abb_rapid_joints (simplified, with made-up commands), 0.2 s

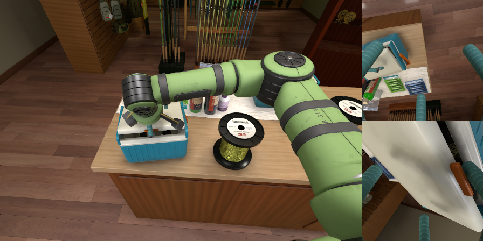R joints 93 20 -95 104 59 -87 4, 542 -33 196, 53 -8 -84, -83 12 -54, 102. L joints 146 35 -128 73 -49 103 -152, 476 263 458, 0 0 -100, 0 100 0, 102. Torso joints 793. Camera 127 -21 610, 66 -18 -73, -26 -97 0
T_ROB_R: MoveAbsJ [92.9,19.7,-95.2,103.9,59.2,-87.3,4.5], v10, fine, tool0;
T_ROB_R: g_MoveTo 101.8;
T_ROB_L: MoveAbsJ [146.3,34.9,-128.2,73.1,-48.6,103.1,-152.4], v10, fine, tool0;
T_ROB_L: g_MoveTo 102.0;
Set_torso [793.0];

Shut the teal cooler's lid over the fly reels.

T_ROB_R: MoveAbsJ [91.5,19.6,-96.1,107.9,57.4,-88.6,8.5], v100, fine, tool0;
T_ROB_R: g_MoveTo 101.6;
T_ROB_L: MoveAbsJ [146.3,35.0,-128.2,73.2,-48.6,103.1,-152.4], v10, fine, tool0;
